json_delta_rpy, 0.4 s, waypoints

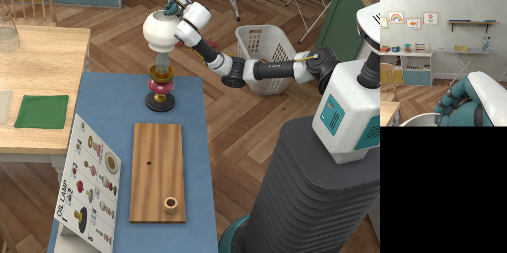R 439 -602 1261, 43 -54 -73, -49 -81 32, 0, tips 15 42 123, 22 52 125, 5 57 125, -12 56 122, -28 52 109. Base. Camera 863 707 2121, -28 -63 -73, -95 31 9

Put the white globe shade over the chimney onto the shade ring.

{"arm": {"position": {"x": -31.8, "y": -81.3, "z": 14.9}, "rotation": {"roll": 0.4, "pitch": -0.2, "yaw": -1.9}, "thumb": {"thumb_x": 7.5, "thumb_y": 34.9, "thumb_z": -20.9}, "index": {"index_x": -2.4, "index_y": -18.4, "index_z": -9.2}, "middle": {"middle_x": 0.1, "middle_y": -9.7, "middle_z": -4.4}, "ring": {"ring_x": 0.7, "ring_y": -5.5, "ring_z": -2.3}, "little": {"little_x": 0.1, "little_y": 0.3, "little_z": 0.0}}, "base": {"forward": 0.0, "left": 0.1, "turn_left": 0.0}}
